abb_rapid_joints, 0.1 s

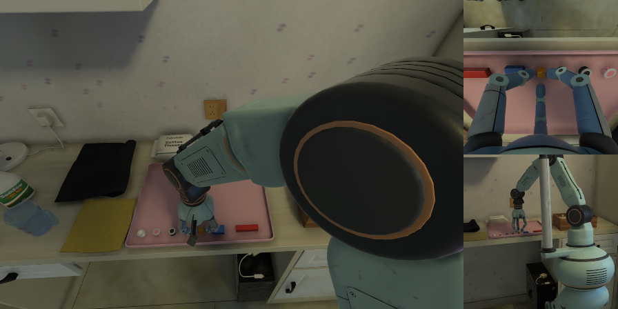R joints -38 20 110 -9 43 -15, 340 281 39, -1 0 -100, 50 86 0, 25, tips 0 -20 146, 18 10 147, -18 10 146. Torso joints 208. Base. Head -3 46. Camera 56 206 617, 70 -3 -72, -5 -100 0
MoveAbsJ [-38.2,20.4,109.6,-9.2,42.6,-15.1], vmax, fine, tool0;
g_MoveTo 24.6;
Set_thumb [0.0,-20.0,146.3];
Set_index [17.7,10.2,146.8];
Set_middle [-17.8,10.1,146.5];
Set_torso [207.7];
Set_base [0.0,0.0,0.0];
Set_head [-2.8,45.7];

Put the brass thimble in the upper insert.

MoveAbsJ [-38.1,21.4,109.8,-9.4,41.4,-14.9], vmax, fine, tool0;
g_MoveTo 23.8;
Set_thumb [0.0,-18.1,146.3];
Set_index [15.3,8.8,146.9];
Set_middle [-15.9,9.2,146.4];
Set_base [0.1,0.2,0.0];
